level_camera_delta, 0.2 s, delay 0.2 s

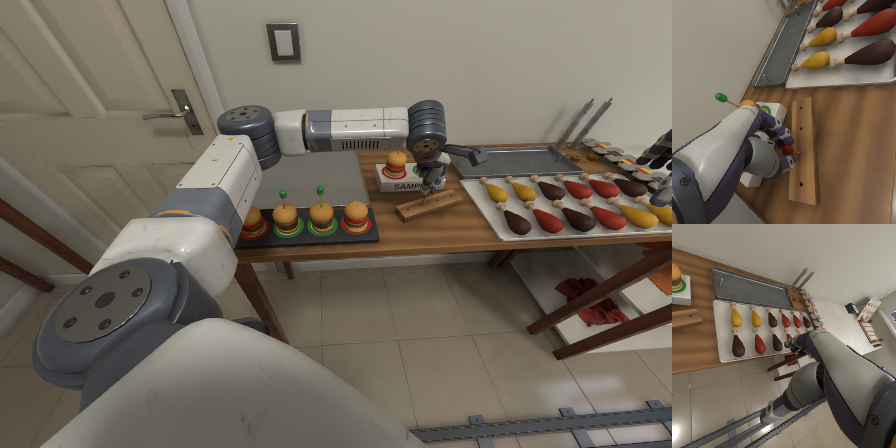R 460 196 276, 0 100 0, 61 0 79, 96, tips 15 -12 123, 21 106 124, 4 106 125, -13 107 122, -28 104 102. L 242 383 481, 0 100 0, -66 0 -75, 13, tips 15 -32 124, 24 -59 126, 6 -60 126, -9 -40 66, -21 -39 59. Base. Head 38 47. Camera 460, 0 73 68, 100 0 0

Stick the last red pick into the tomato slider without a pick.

R500500500 L500494500500500500487t500495498i499505498m500504498r499499499l500500499 B500500500
